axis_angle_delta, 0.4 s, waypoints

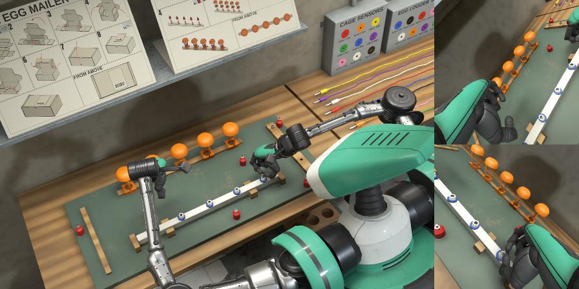R 495 54 69, -8 12 -99, 96 28 -4, 1, tips 17 35 106, 19 57 107, 6 45 63, -10 42 56, -22 42 51. L 543 366 181, 0 1 -100, -88 48 1, 19, tips 17 -23 106, 17 -70 107, 6 -43 74, -10 -40 66, -22 -39 59. Base. Camera -400 635 1306, 63 -31 -71, -51 -86 -9

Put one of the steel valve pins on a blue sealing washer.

right position: -0.2 0.1 -0.7; rotation: -0.49 -0.87 0.05 7.4; gripper: 0.0; thumb: 0.0 0.5 -0.2; index: 0.1 -0.5 -0.3; middle: 0.0 0.0 0.0; ring: 0.0 0.0 0.0; little: 0.1 -0.1 0.1
left position: 0.0 0.0 0.0; gripper: 1.9; thumb: 0.0 0.0 0.0; index: 0.0 0.0 0.0; middle: 0.0 0.0 0.0; ring: 0.0 0.0 0.0; little: 0.0 -0.1 0.0
